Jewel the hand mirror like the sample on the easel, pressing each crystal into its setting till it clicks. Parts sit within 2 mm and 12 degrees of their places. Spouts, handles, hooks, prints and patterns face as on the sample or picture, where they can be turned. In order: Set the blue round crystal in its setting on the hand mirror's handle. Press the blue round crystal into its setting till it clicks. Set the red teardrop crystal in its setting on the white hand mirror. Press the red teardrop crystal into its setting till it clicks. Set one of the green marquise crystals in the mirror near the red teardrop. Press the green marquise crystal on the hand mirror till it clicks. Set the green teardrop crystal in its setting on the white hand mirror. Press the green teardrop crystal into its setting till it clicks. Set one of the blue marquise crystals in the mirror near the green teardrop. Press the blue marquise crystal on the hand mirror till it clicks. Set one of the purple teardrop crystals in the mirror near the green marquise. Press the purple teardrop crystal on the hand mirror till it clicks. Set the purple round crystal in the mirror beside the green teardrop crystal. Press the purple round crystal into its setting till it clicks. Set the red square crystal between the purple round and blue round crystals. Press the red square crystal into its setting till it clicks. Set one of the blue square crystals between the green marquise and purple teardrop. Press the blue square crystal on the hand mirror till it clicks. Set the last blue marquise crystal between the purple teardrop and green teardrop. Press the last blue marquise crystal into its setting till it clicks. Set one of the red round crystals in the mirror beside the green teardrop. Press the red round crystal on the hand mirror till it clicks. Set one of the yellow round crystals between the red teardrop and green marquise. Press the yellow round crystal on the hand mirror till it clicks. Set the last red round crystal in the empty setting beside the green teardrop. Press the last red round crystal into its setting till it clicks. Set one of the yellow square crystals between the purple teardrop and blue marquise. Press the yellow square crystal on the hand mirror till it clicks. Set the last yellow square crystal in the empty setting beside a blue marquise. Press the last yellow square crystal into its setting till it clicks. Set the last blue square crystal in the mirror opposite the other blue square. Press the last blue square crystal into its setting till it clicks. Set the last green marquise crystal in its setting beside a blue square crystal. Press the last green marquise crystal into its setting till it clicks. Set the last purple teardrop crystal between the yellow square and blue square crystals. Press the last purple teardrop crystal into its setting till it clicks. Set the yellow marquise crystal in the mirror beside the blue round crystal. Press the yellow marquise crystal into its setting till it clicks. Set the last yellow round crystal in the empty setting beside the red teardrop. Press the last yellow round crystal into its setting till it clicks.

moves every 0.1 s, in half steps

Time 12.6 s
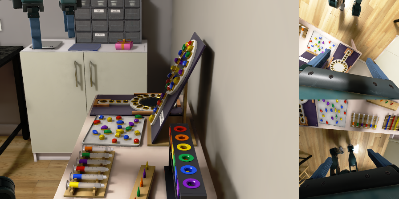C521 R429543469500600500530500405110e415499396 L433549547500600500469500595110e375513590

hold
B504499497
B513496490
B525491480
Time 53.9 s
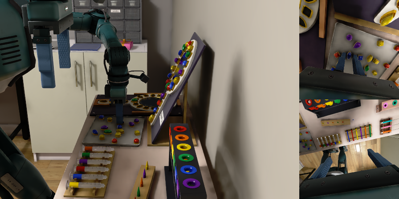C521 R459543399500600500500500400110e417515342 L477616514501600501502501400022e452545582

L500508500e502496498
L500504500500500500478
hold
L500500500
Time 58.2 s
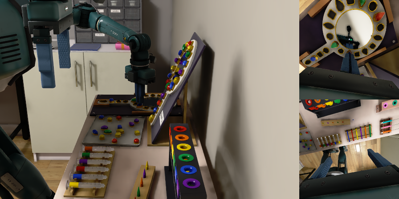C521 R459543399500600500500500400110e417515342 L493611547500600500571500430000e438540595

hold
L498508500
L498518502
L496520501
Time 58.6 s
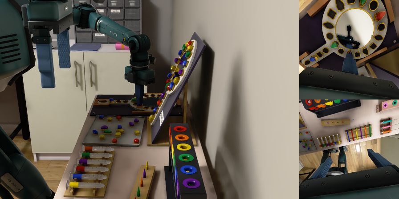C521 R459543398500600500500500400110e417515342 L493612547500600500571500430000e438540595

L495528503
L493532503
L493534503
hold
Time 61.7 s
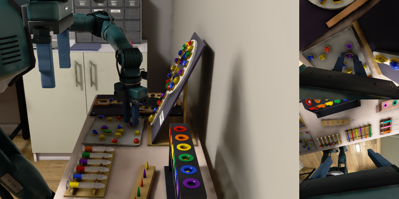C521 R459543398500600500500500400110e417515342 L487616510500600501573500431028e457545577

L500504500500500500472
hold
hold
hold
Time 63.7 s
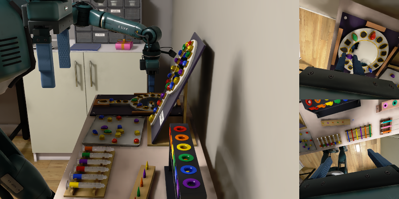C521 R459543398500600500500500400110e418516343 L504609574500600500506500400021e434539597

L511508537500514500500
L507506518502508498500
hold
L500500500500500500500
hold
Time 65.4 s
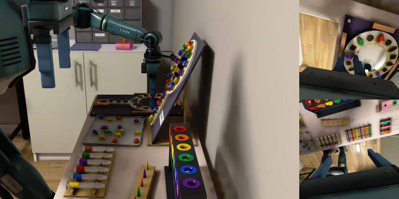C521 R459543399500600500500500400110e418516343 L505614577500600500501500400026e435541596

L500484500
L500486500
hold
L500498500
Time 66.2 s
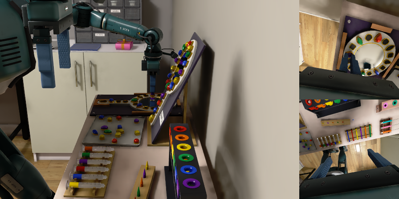C521 R459543398500600500500500400110e418516343 L505611577499600500501500400004e435540597

hold
hold
L500502500
L498510500
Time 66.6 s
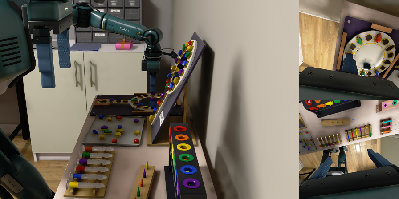C521 R459543398500600500500500400110e418516343 L505612577500600500501500400000e434540597

L496520501
L495522503
L493530505
L493536505
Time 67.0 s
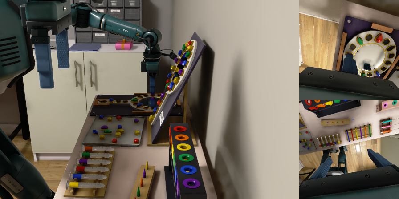C521 R458543398500600500500500400110e418516342 L505612577501600500502500400000e434541597

L491540504
hold
hold
L495528503
L498516502e507496495
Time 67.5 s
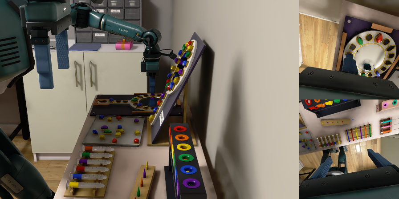C521 R458543398500600500500500400110e417516342 L505612577501600500501500400000e434541597

L500508500
L500502500
L500490500
L500480498500498500522
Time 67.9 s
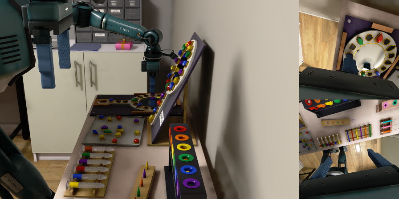C521 R459543399500600500500500400110e417515342 L505612577499600500501500400000e435539596

L497476483500490500500
L491482465500480500500
L487490442500468500500
L481496423500460500500
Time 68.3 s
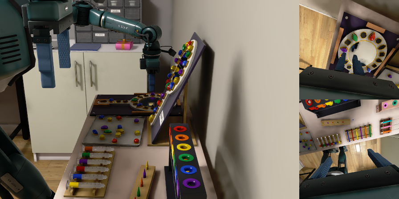C521 R459543399500600500500500400110e417515342 L503608570500600500516500401022e435538596

L476500405500456500500
L474502397500454500500
L475500393500454500500e535500477
L473500392500454500500e543498470
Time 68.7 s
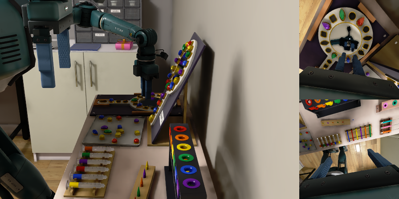C521 R459543399500600500500500400110e417515342 L498608548500600500548500412022e440539593

L474502395500454500500
L474506397500454502500
L478510406498458502500
L481520423498464500500
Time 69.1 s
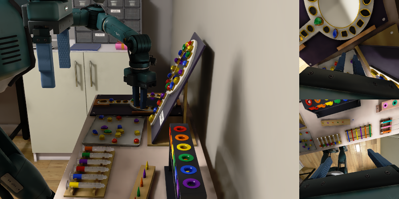C521 R459543398500600500500500400110e417515342 L493609525500600501574500433022e450541585

L486522446500474500500
L492518468500484500500
L495510485500492500500
hold
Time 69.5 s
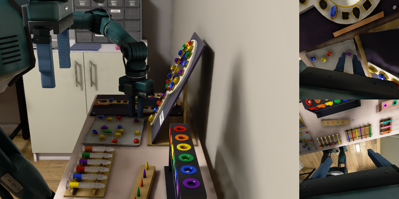C521 R459543399500600500500500400110e417515342 L491613517500600501583500444022e454543580

hold
hold
L502510502498500500500
L502520502
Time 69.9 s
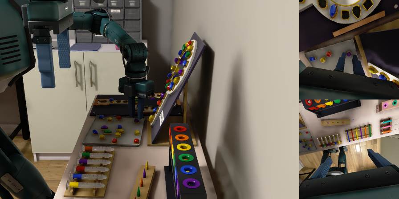C521 R459543398500600500500500400110e417515342 L491614517500600500583500444022e454544580

L500520502
L500512500
L500506500
L500504500
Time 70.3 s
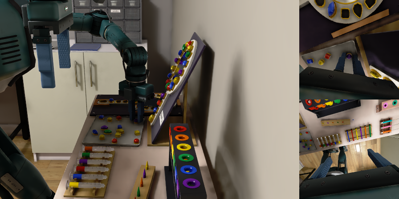C521 R459543398500600500500500400110e417515342 L491617517500600500583500444022e454545580

hold
hold
L500500500500500500478
hold
hold
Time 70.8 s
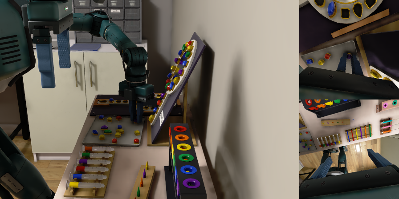C521 R459543398500600500500500400110e417515342 L491617517500600500583500444015e454545580

hold
L500498500
L500488500
L500476502e502482500
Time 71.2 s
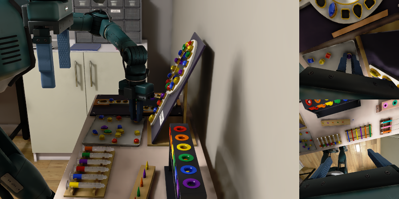C521 R459543399500600500500500400110e417515342 L491615517500600500583500444015e454545580

L497470514500502500500
L492468529500504500500
L486472550500508502500
L480480569500510502500
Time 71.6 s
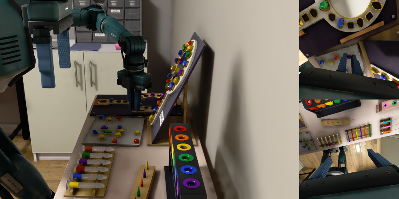C521 R459543398500600500500500400110e417515342 L488609526500600500580500440015e449541586

L477490583500510500500
L476498589502510500500
L475502593502512500500
L475504591500512500500
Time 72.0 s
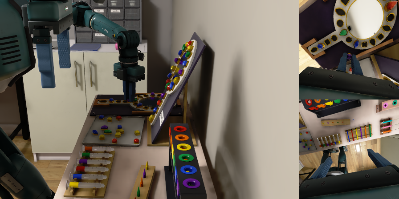C521 R459543398500600500500500400110e417515342 L483608545500600500575500434015e434539597

L477506581500510500500
L482508568502508500500
L488510547502506500500
L492508529
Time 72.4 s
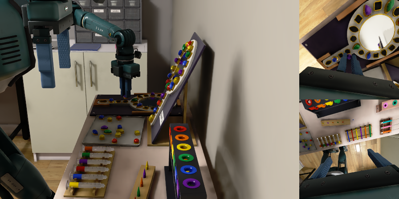C521 R459543399500600500500500400110e417515342 L479610558500600500571500430015e422539602

L497504514
L499502504
hold
hold
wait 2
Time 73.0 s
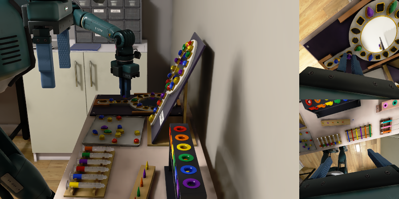C521 R459543399500600500500500400110e417515342 L479610559500600501571501430015e420539603

L500508500
L500516500
L500518500
L500514500
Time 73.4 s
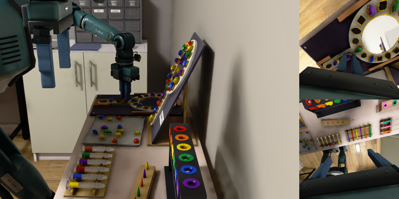C521 R459543399500600500500500400110e417515342 L479613559500600501571501430015e421539603

L500508500
L500502500498502500510
L500500500498502500506
L500500500500500500500
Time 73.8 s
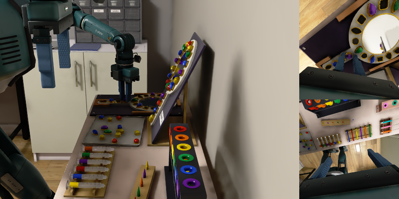C521 R459543399500600500500500400110e417515342 L479614559500600500571500429021e421539603

hold
hold
L500492500
L500484500
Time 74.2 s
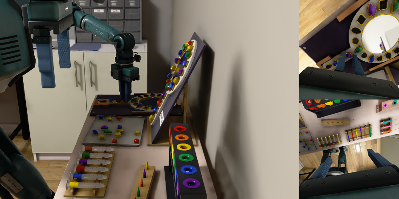C521 R459543399500600500500500400110e417515342 L479613559500600500571500429021e421539603

L500486502
L500494500
hold
L500500500500500500479
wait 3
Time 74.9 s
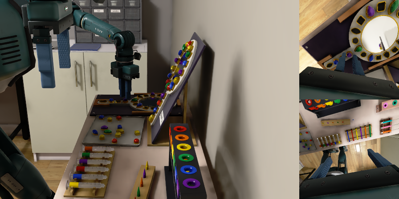C521 R459543399500600500500500400110e417515342 L479611559500600500571500429021e420539603

hold
hold
hold
hold
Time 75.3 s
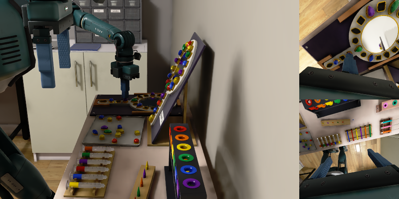C521 R459543399500600500500500400110e417515342 L479611559500600500571500429000e420539603

hold
L498508500
L496518501
L496522501
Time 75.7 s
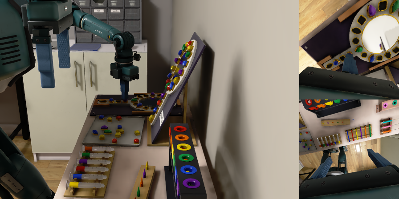C521 R459543398500600500500500400110e417515342 L478612559500600500571500429000e420539603

L496526501
L495530503
L493534503
hold
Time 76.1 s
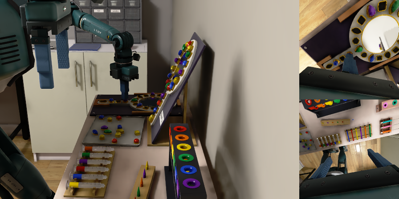C521 R458543398500600500500500400110e417515342 L478613559502600500571499429000e420539603

hold
L496524501
L498514502e506494499
L500508500e504496499
L500500500e504498499
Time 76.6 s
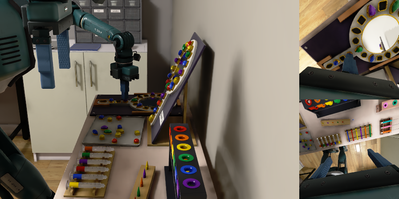C521 R459543398500600500500500400110e417515342 L478612559500600500571500429000e420539603

L500490500
L501480496500500500522
L499478484
L499482467500502500500
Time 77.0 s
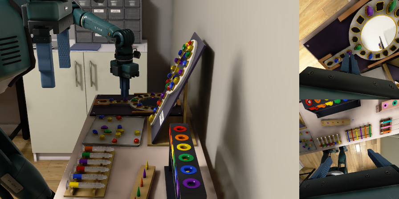C521 R459543399500600500500500400110e417515342 L478609558500600500571500429008e421538603

L495490442500504500500
L494498421500504500500
L490502408500504500500
L489504402500506500500
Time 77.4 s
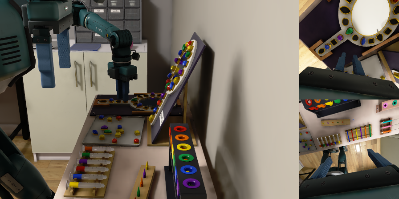C521 R459543398500600500500500400110e417515342 L477608542500600500569500427022e431539599

L491512406
L494520421500504500500e561506461
L495520446e543504470
L496516469e524508480
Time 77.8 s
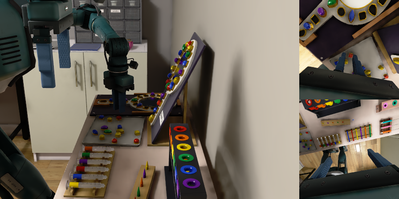C521 R459543398500600500500500400110e417515342 L476611525500600501566501425022e444541590

L499510485
L501504496
hold
hold
